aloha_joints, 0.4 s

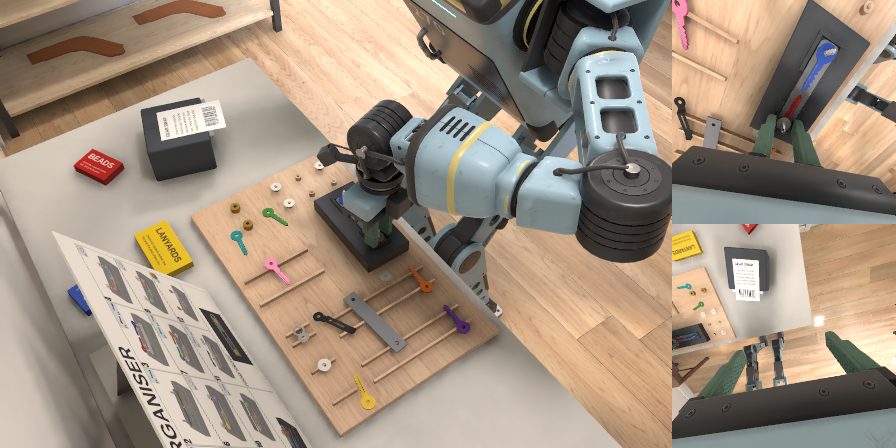R joints 161 48 -94 103 122 -108 59, 438 -249 339, 0 0 -100, 0 -100 0, 110. L joints 129 54 -103 126 89 -82 -3, 417 225 54, 0 0 -100, -97 -26 0, 23. Torso joints 333. Base. Camera 800 732 860, -33 -54 -78, -84 55 -3
[2.253, 0.944, -1.792, 2.207, 1.558, -1.431, -0.051, 0.21, 2.810, 0.845, -1.641, 1.794, 2.123, -1.887, 1.023, 1.00, 0.333, 0.000, 0.000, 0.000]

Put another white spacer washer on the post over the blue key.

[2.280, 0.830, -1.732, 2.137, 1.629, -1.475, -0.061, 0.21, 2.808, 0.846, -1.642, 1.792, 2.121, -1.887, 1.020, 1.00, 0.333, 0.000, 0.000, 0.000]
